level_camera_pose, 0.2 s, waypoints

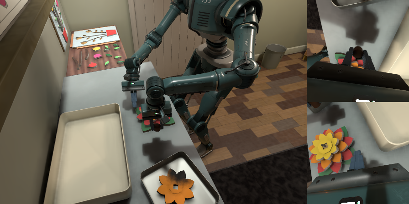R -126 655 692, 3 74 -68, -100 0 -5, 0. L -14 607 508, 0 100 2, -99 0 -13, 29. Base. Camera 702, -3 68 73, 100 5 0
R469664423503574432400500495000 L497652377500600502401500487029 B500500500

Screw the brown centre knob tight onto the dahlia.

R469667423503574432400500495000 L496646385500600501403501474026
